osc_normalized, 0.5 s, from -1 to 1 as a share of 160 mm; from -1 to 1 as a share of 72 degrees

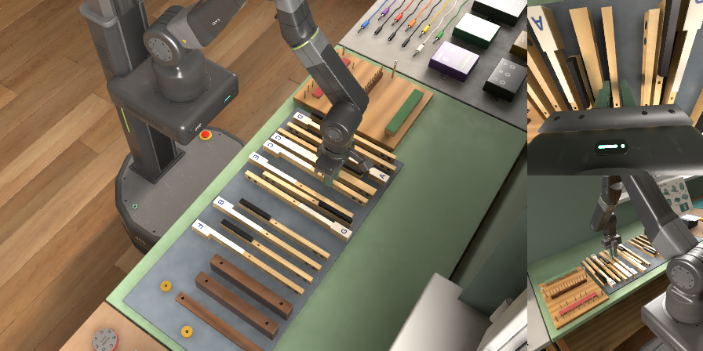R 574 -10 37, 0 0 -100, -2 -100 0, 18. Base. Camera 918 -766 1258, -33 45 -83, 81 59 -1

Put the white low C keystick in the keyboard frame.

[0.001, 0.002, -0.042, 0.000, 0.000, 0.000, 0.99, 0.000, 0.000, 0.000]
